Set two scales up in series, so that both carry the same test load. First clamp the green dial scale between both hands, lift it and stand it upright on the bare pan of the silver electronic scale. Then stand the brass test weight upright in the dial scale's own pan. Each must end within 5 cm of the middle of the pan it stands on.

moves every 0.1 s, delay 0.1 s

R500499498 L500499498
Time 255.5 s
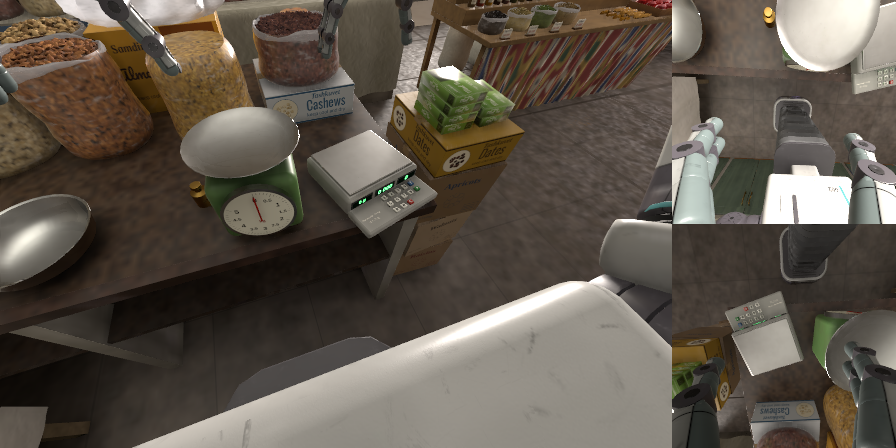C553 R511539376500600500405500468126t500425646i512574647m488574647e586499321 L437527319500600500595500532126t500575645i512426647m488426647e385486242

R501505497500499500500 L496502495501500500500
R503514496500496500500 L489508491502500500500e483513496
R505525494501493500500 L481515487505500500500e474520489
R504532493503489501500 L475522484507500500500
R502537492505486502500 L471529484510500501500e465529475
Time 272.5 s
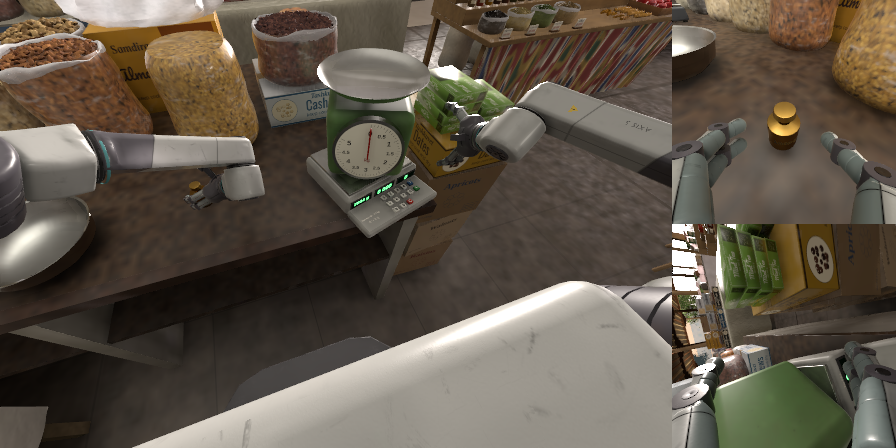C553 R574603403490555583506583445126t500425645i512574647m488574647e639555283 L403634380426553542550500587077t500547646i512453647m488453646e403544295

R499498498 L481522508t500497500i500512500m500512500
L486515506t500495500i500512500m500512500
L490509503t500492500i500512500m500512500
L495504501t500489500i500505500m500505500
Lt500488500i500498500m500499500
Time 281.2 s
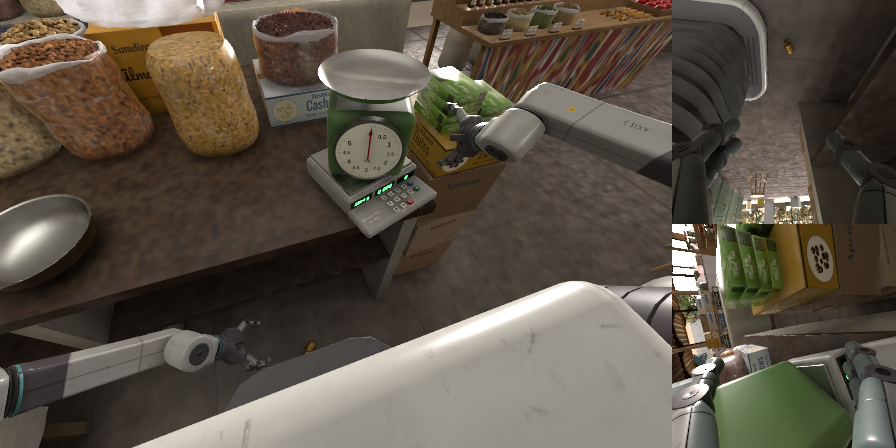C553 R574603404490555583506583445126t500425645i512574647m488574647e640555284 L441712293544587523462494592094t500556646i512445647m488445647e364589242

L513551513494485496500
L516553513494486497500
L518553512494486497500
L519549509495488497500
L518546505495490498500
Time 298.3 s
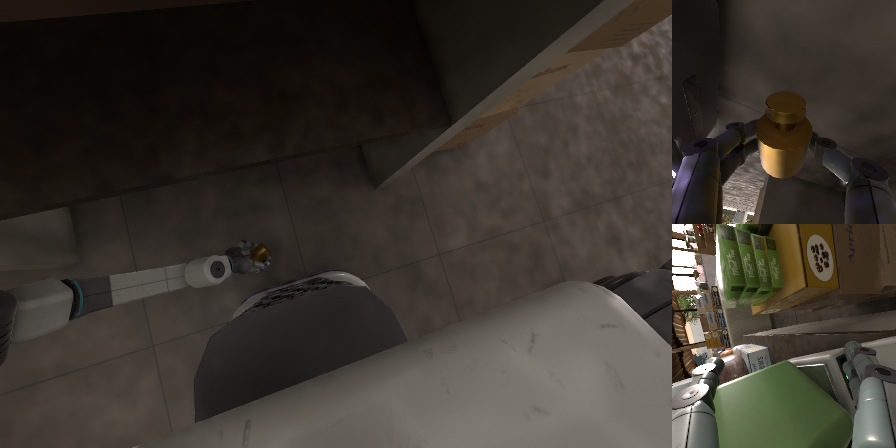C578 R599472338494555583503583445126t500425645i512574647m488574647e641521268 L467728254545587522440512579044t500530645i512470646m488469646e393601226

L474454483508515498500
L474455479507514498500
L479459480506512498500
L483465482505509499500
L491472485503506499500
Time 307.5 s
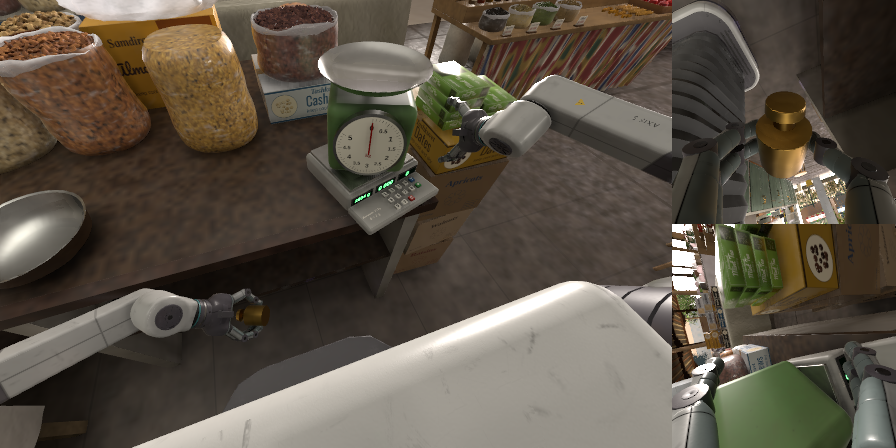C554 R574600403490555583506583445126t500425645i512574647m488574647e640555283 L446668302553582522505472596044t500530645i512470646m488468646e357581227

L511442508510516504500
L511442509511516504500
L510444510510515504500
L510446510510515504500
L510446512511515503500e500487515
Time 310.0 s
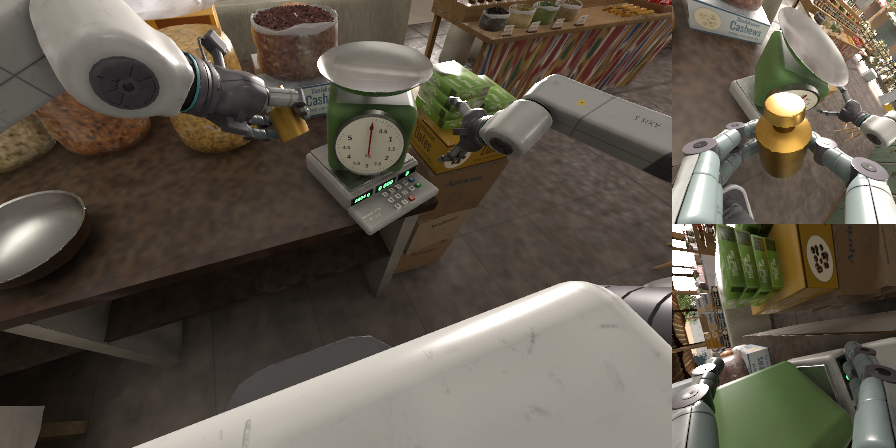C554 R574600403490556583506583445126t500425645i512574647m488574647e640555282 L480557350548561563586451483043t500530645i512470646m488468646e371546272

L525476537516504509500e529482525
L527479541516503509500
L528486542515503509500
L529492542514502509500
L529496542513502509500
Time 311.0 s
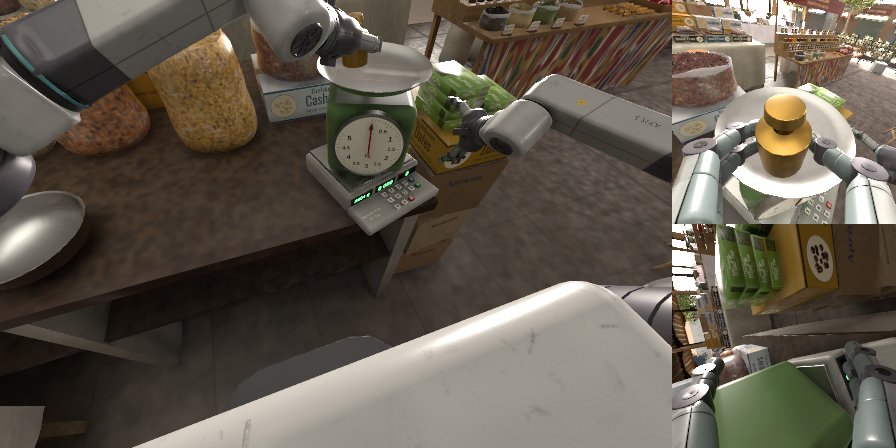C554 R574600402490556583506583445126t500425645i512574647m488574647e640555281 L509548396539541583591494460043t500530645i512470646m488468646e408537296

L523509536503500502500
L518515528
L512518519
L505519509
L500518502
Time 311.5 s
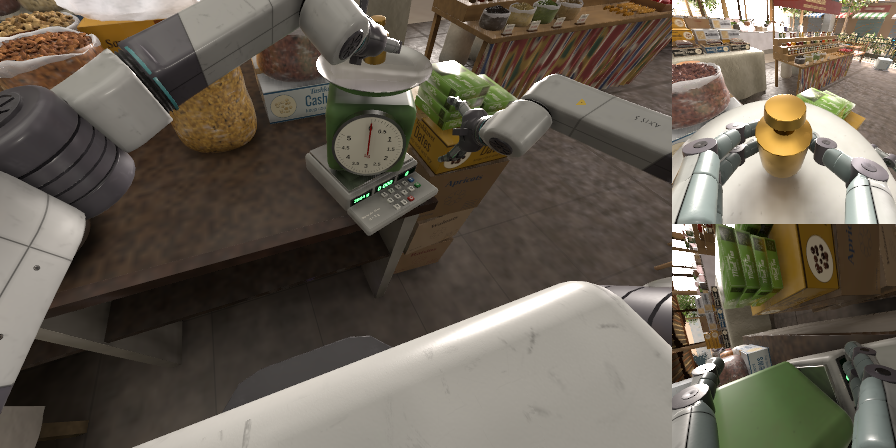C554 R574600402490556583506583445126t500425645i512574647m488574647e639555281 L521556414538538584591500459043t500530645i512470646m488468646e429542301

L498513497
L498507497
L499506497
L499507498499500500500
L499505497
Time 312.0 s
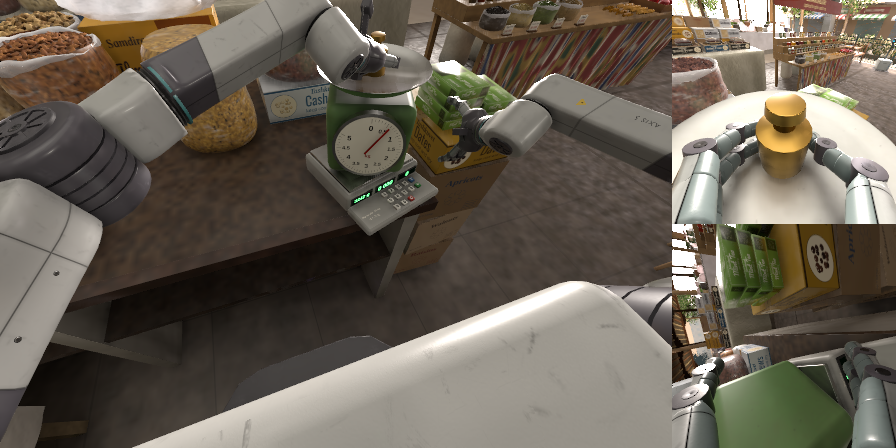C554 R574600402490555583506583445126t500425645i512574647m488574647e639555281 L521562415538538584591500459043t500530645i512470646m488469646e430544301

hold
hold
hold
hold
Lt500471490i500525492m500527492
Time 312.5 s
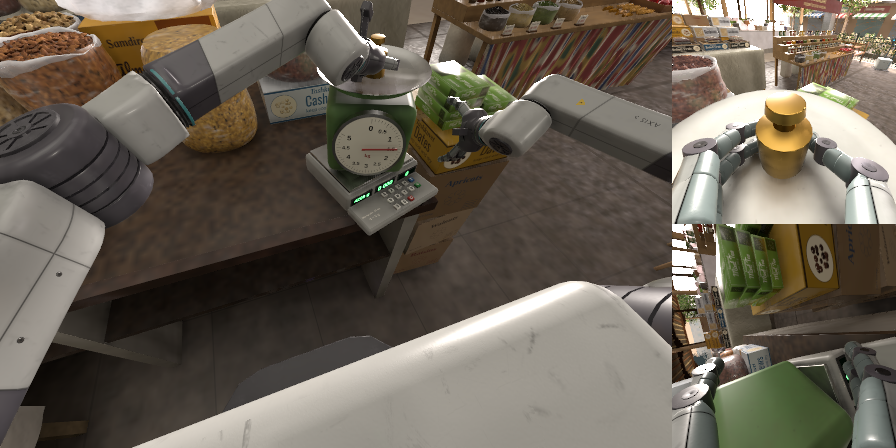C554 R574600403490555583506583445126t500425645i512574647m488574647e639555282 L521563415538538584591500459043t500530645i512470646m488469646e430545301

L499503497t500486497i500512498m500512498
Lt500501500i500500501m500500501
L498503496t500501500i500499500m500499500
L498502496t500502500i500499500m500499500
L498501496i500499499m500499499
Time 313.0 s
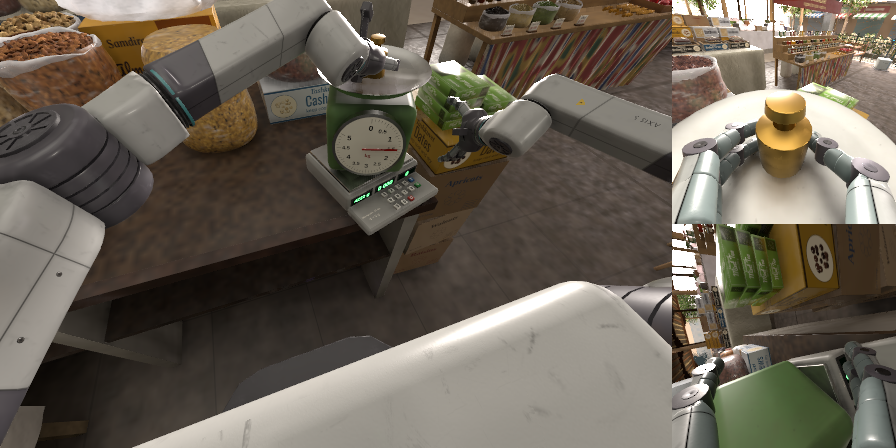C554 R574600403490555583506583445126t500425645i512574647m488574647e639555282 L521563415538538584591500459047t500532645i512468647m488467647e430545302

L498498495t500503499i500497499m500497499
L497496494t500510500i500490500m500490500
L496493491t500517500i500483500m500485500
L494491487t500513500i500487500m500489500
L491488483t500508500i500493500m500494500
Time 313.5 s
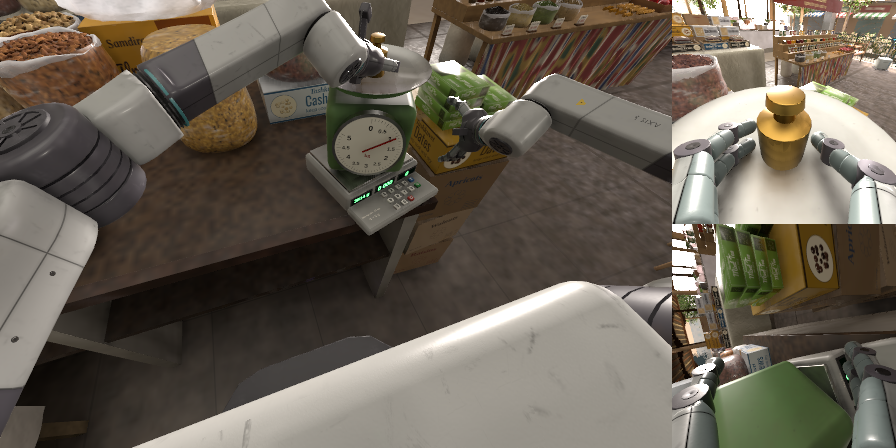C554 R574600403490555583506583445126t500425645i512574647m488574647e639555282 L521563413538539584591500459065t500541645i512459647m488458647e427544301

L489485478t500502500
L487480473
L485476468
L484475464
L484474463
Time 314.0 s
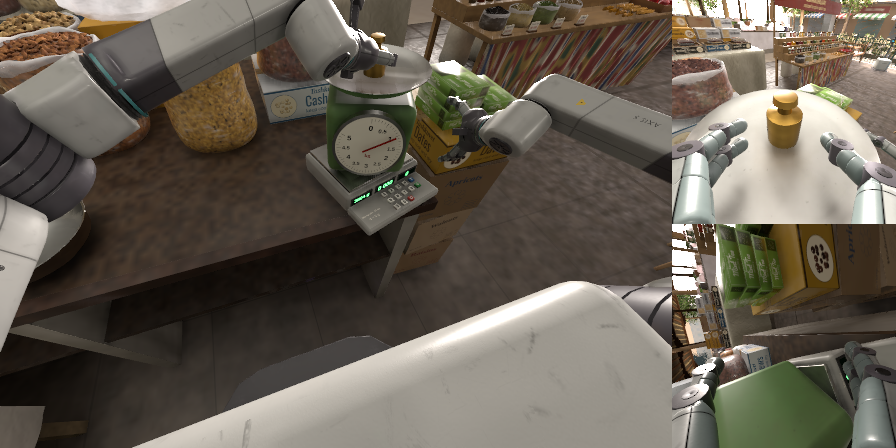C554 R574600403490555583506583445126t500425645i512574647m488574647e639555282 L514554400538539584591500459079t500549645i512452647m488452647e412538298

L485476466
L486478469
L489483475
L492487481
L495491489
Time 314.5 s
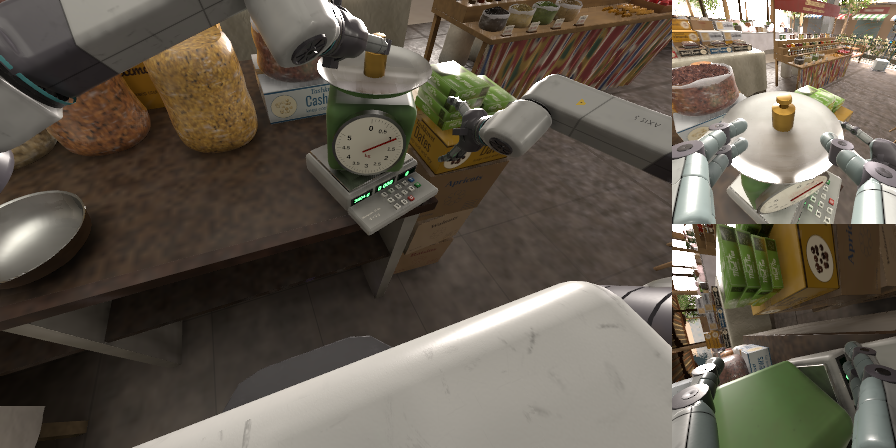C554 R574600403490555583506583445126t500425645i512574647m488574647e640555282 L508544387538539584591500459079t500549645i512452647m488452647e403534294

hold
hold
L499499498
hold
hold
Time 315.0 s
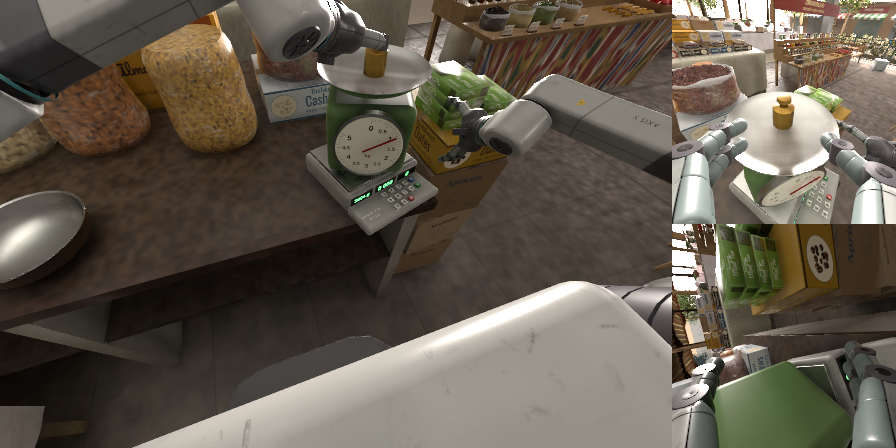C554 R574600403490555583506583445126t500425645i512574647m488574647e639555282 L507542384538539584591500459079t500549645i512452647m488452647e401533293

hold
hold
hold
hold
hold
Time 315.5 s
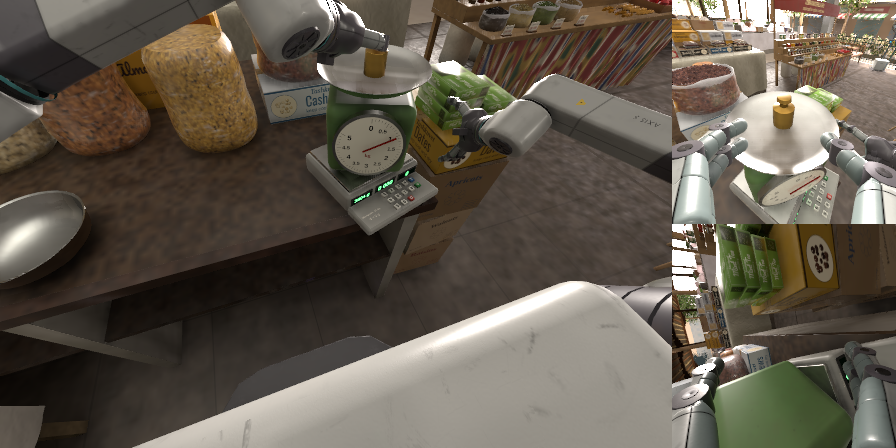C554 R574600403490555583506583445126t500425645i512574647m488574647e639555282 L507542384538539584591500459079t500549645i512452647m488452647e401533293

done
